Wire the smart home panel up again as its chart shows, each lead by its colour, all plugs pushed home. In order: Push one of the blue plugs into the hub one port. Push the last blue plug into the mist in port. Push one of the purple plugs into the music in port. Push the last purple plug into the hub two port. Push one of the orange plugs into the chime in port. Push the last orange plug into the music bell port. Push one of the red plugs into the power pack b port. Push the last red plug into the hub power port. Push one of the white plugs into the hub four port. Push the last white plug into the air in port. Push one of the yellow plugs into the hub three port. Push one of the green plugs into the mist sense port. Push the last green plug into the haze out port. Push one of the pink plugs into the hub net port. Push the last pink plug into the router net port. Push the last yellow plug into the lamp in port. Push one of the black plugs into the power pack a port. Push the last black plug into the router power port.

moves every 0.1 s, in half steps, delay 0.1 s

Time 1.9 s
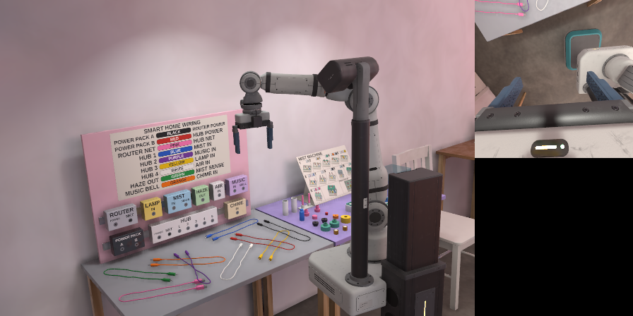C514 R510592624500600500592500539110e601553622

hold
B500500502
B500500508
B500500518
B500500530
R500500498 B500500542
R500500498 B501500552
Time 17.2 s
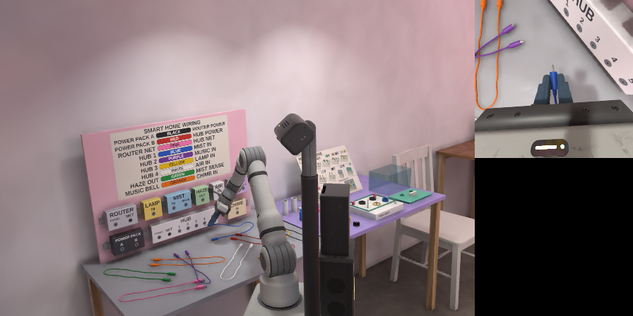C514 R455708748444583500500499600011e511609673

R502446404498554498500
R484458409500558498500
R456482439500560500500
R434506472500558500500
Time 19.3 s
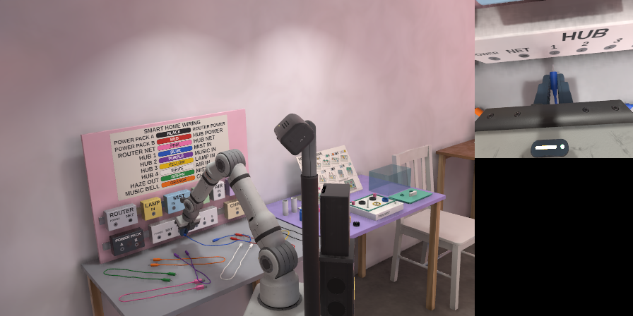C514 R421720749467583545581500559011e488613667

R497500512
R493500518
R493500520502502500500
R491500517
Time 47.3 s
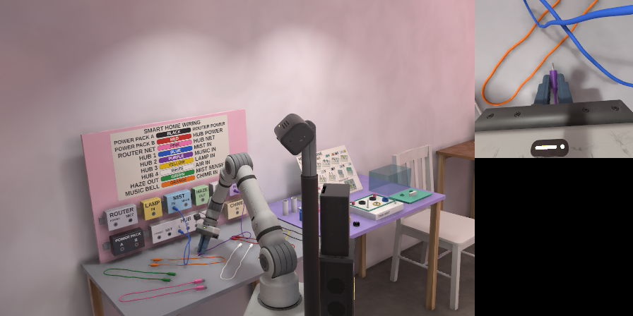C514 R444733721467586462426500567011e496620681

R502412502500518500500
R502390502500532500500
R504378502500546500500
R506378504500554500500
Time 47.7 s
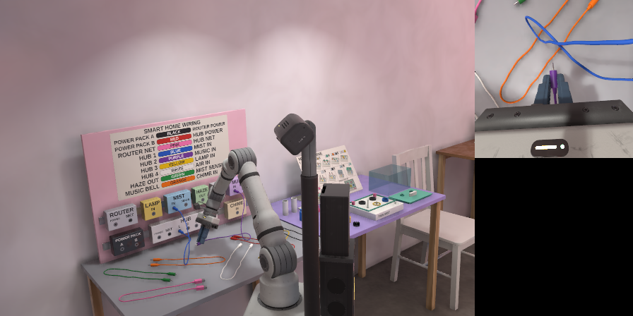C514 R444714721461587469437500578011e503609669

R508390505500560500500
R509402509500562500500
R507420514500564500500
R507438518500564500500
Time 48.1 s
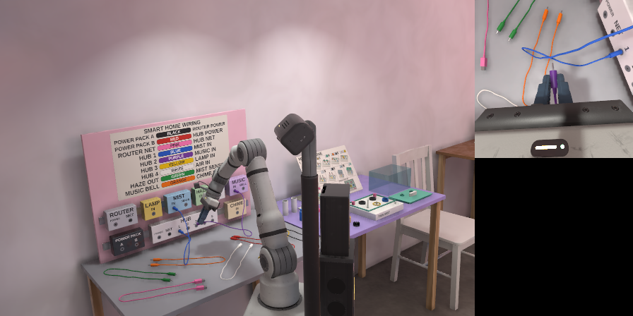C514 R446691723451587488476500597011e511599653

R506466524500564500500
R502492532500564500500
R495522540500564500500
R487542547500564500500
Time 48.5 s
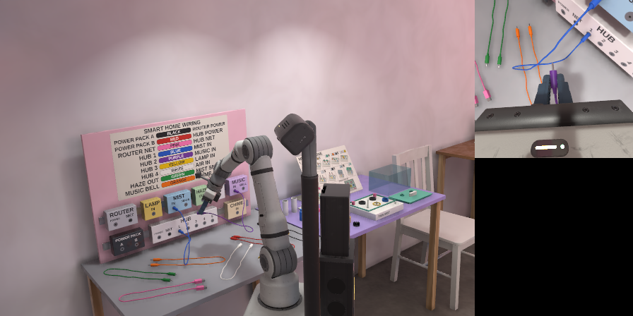C514 R447686728451586511523500597011e513597647

R479560551500562500500
R474572558502562500500
R468580560502556500500
R462582561502548500500
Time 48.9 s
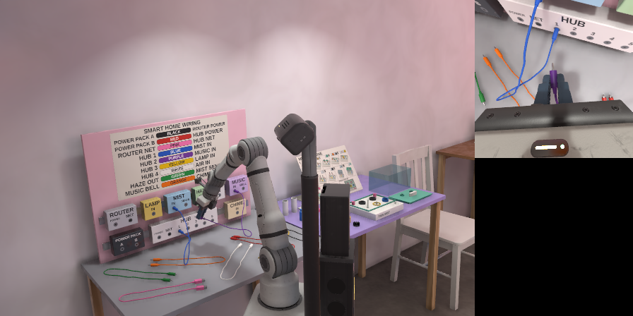C514 R442699739461586531563500578011e505601655

R458582563500538500500
R458580559500530500500
R467564546500518500500
R478542531
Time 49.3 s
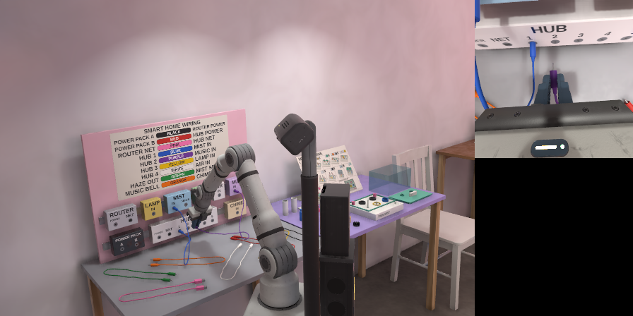C514 R434715752470587540580500559011e494611667

R489520517
hold
hold
hold
